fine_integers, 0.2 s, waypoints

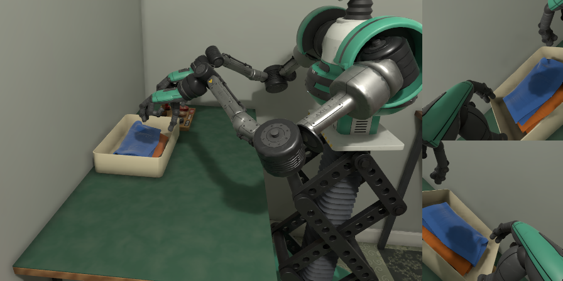R 550 -208 171, 26 -3 -97, 96 12 25, 69, tips 15 5 124, 24 89 125, 7 89 125, -10 40 66, -21 39 60. L 563 7 173, 27 -1 -96, -94 21 -27, 68, tips 15 -5 124, 24 -89 125, 6 -88 126, -10 -40 66, -21 -39 60. Base. Camera 396 909 557, 0 -90 -44, -100 -2 4
54975,-20800,17067,19438,21772,2262,6916,1499,468,12434,2365,8895,12521,654,8873,12512,-986,4009,6632,-2145,3885,5971,56284,690,17283,-18317,22778,-2667,6815,1502,-543,12450,2365,-8867,12544,618,-8850,12571,-996,-4029,6603,-2147,-3916,5961,0,0,0

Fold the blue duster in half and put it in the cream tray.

51155,-20717,17612,19733,22089,1945,7468,1499,268,12434,2365,9095,12521,654,9073,12512,-988,4012,6632,-2125,3886,5983,52465,1368,17829,-18552,23068,-2264,7469,1502,-243,12450,2365,-9067,12544,618,-9050,12571,-1000,-4050,6544,-2087,-3931,5962,-7,-13,-3
